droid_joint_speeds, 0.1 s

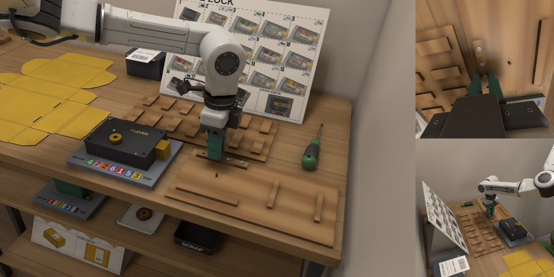R joints -47 56 106 92 -55 -78 32, 723 -83 883, 0 0 -100, -100 -7 0, 19. Torso joints 609. Base. Camera 155 -299 1368, 74 31 -60, 41 -91 4

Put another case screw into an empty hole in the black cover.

[-0.01, 0.00, 0.01, -0.01, 0.00, 0.01, 0.01, 1.00, 0.000, 0.000, 0.000, 0.00]
